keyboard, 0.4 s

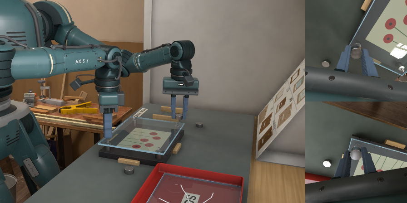R -117 344 866, -1 100 1, -20 -1 98, 24. L 93 344 1023, 0 100 0, -100 0 4, 24. Base. Camera 431, 1 28 96, 100 -2 0

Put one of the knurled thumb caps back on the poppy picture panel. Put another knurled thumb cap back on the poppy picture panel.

R> f6 w4 q13 x23 L> a3 f5 s1 q6 x23
